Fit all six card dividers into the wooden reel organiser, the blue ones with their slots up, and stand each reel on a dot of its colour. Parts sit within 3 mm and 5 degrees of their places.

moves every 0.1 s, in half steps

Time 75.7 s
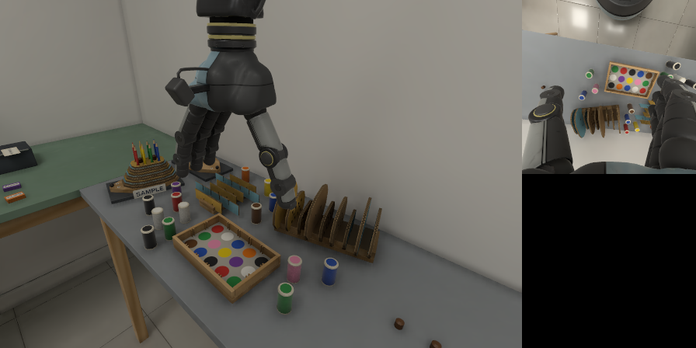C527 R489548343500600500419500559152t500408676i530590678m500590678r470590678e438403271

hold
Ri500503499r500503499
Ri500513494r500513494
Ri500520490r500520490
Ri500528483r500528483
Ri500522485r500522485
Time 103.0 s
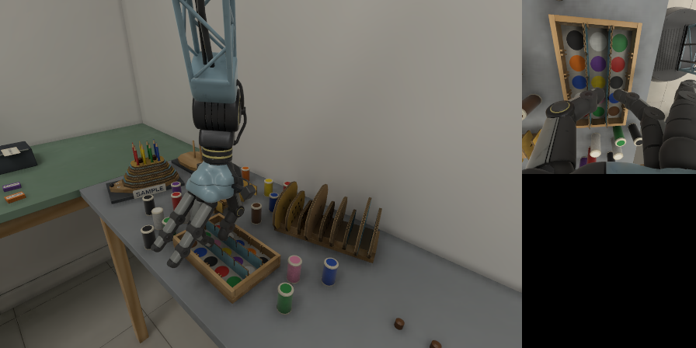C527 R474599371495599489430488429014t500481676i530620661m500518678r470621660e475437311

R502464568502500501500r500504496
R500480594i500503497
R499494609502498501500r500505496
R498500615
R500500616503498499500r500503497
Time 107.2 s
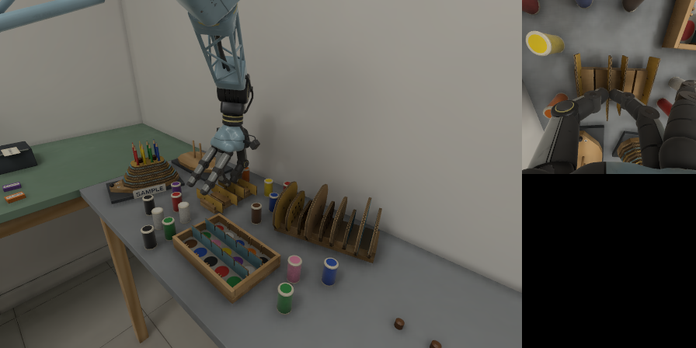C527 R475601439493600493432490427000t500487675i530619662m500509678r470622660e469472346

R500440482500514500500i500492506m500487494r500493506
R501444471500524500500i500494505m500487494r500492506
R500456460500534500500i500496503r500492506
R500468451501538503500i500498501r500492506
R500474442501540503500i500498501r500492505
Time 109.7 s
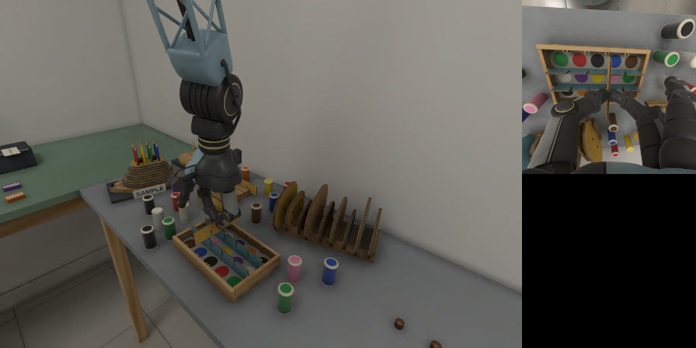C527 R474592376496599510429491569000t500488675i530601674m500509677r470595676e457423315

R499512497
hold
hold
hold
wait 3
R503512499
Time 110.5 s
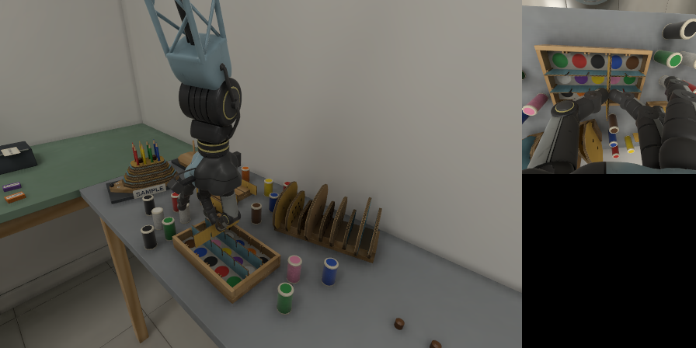C527 R474594376497599510429491570000t500488675i530601674m500509677r470595676e457424316

R504524497498498499500
R504526497
R501516498
R500508500
R497506501
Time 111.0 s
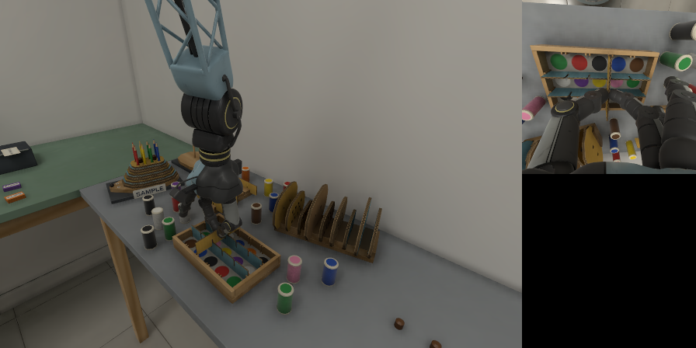C527 R475598375497600509428492569000t500488675i530601674m500509677r470595676e458427319

R496504504
R496502504t500509496m500488495
R496500504
R496502503
hold
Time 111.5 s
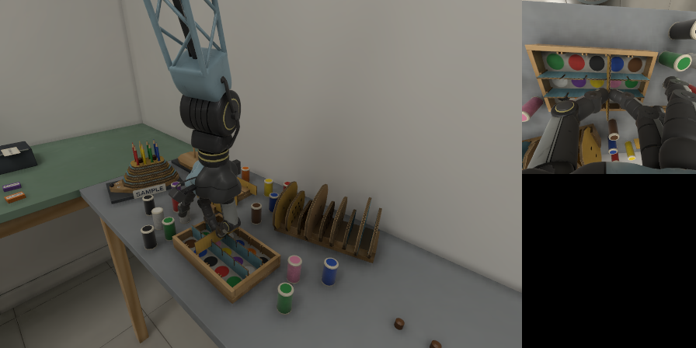C527 R474599377497600509428492569000t500488675i530601674m500509678r470595676e458427320

R499504497500498500500
R502504496499498502500
R502504496496498503500
R504502497496504503500
R504502497498508504500
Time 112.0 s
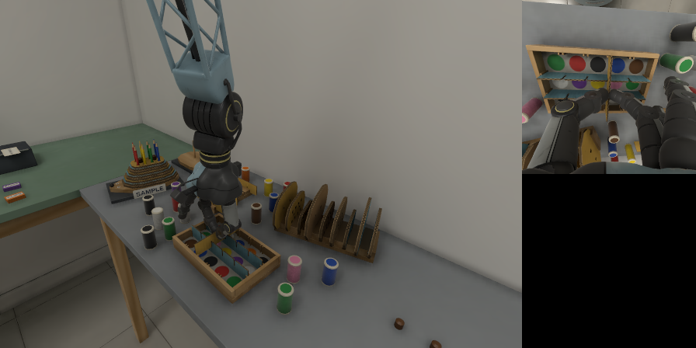C527 R474600376496600507428492569000t500488675i530601674m500509678r470595676e459428320

R503502499498504504500
R502502501499498502500
R498500504497494501500
R498500504497492501500
R502502501499498502500
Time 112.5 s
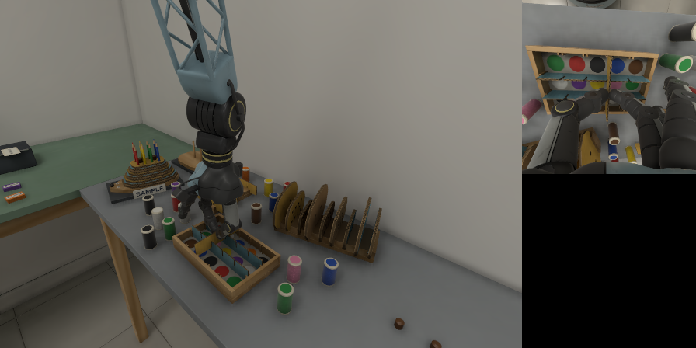C527 R474600376494600506428492569000t500488675i530601674m500509678r470595676e461429320

R503504499499504502500
R501504498
hold
hold
hold
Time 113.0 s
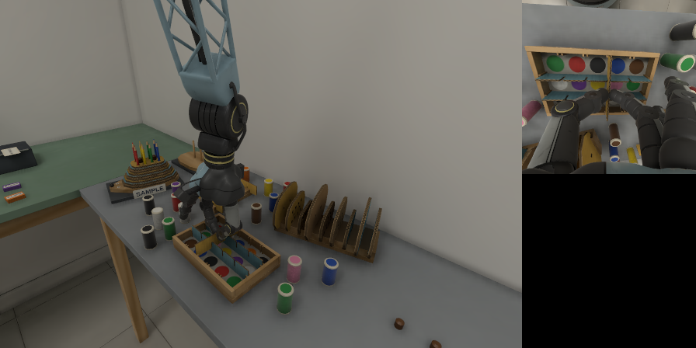C527 R474601376493600505429491569000t500488675i530601674m500509678r470595676e461430320

hold
R501504498501500503500
R501508498502500505500
R503514499
R501516498
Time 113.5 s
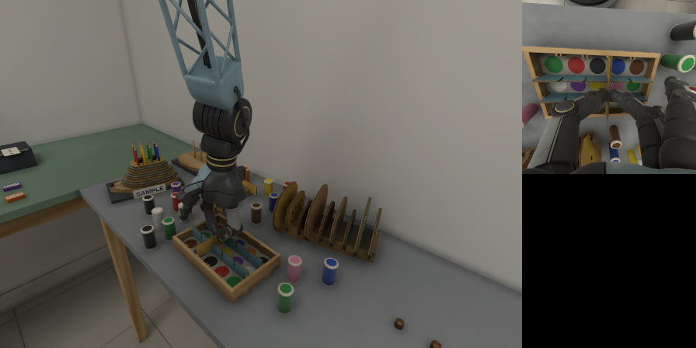C527 R475602376491599506429489569000t500488675i530601674m500509678r470595676e464432319

R500516500
R500514500
hold
hold
hold
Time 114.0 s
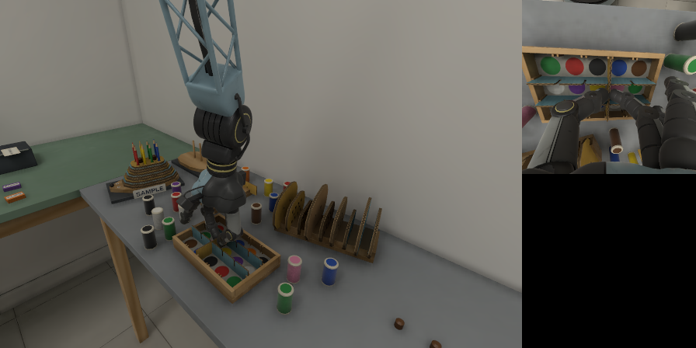C527 R475605376491599506429489569000t500488675i530601674m500509678r470595676e465434320

Rt500506497m500491496
Rt500502499m500497499
Rt500499500m500501500
hold
Rt500499500
Rt500499500m500501500
Rt500497500m500503500
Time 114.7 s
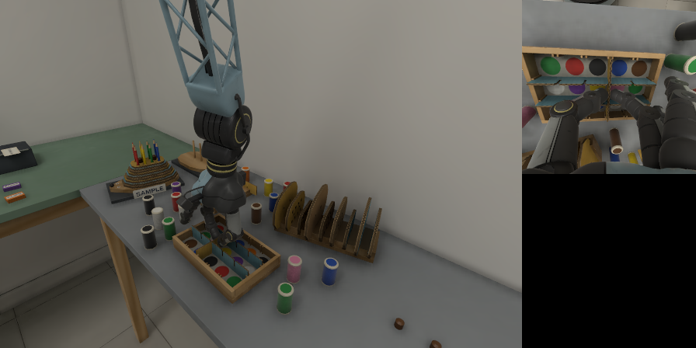C527 R475605376491599506429489569001t500487675i530601674m500511678r470595676e465434320

Rt500493500i500508495m500507500r500510495
Ri500514491m500506500r500519489
Rt500496501i500514491m500504500r500520488
R500496500i500514490r500518488
R500482500i500511491r500511491
